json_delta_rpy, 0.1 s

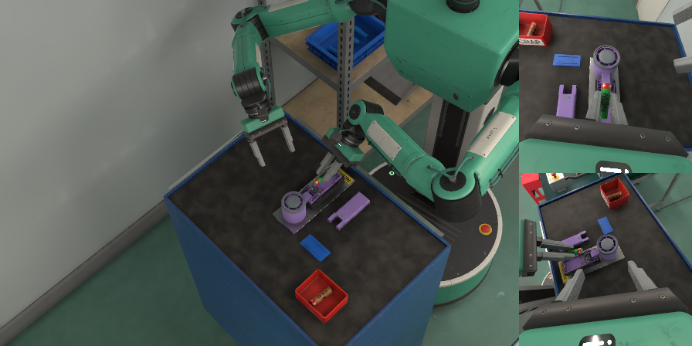R 536 -231 1134, 24 58 -78, 93 -38 0, 80. L 475 -117 1066, 63 -19 -76, -29 -96 -1, 17. Camera 1341 544 2788, -37 -39 -84, -63 77 -8

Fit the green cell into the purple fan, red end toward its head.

{"left": {"position": {"x": -3.7, "y": -1.7, "z": -8.3}, "rotation": {"roll": 0.0, "pitch": 0.0, "yaw": 1.5}, "grip": 0.00}}
